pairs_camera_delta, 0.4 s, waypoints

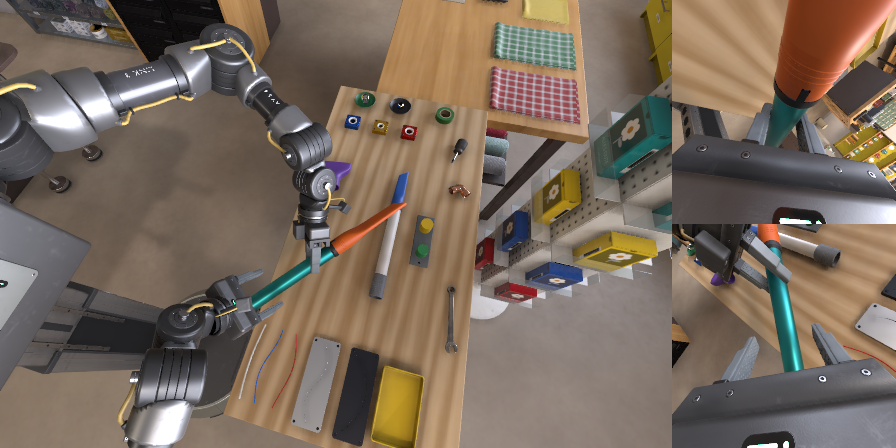R -155 148 682, 51 -16 84, 56 81 -18, 75. L -57 96 742, -5 91 41, 33 41 -85, 34. Camera 1697, -2 -41 -91

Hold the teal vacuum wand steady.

R: position x=+15 y=-4 z=+21 rotation rx=+0.6 ry=+0.7 rz=-1.0 | L: position x=-1 y=+0 z=+0 rotation rx=+0.0 ry=+0.0 rz=+0.1 grip=-34
